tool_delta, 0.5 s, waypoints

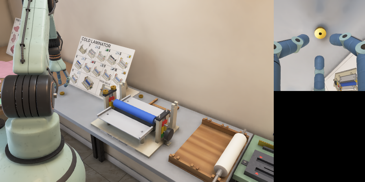R -422 577 1097, 1 100 -1, 64 0 77, 39, tips 0 -27 147, 24 13 147, -24 14 146. Base. Camera 644, 0 49 87, 100 0 0

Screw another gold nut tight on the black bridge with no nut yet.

R502501551500501499501i500500500m500500500 B500500500
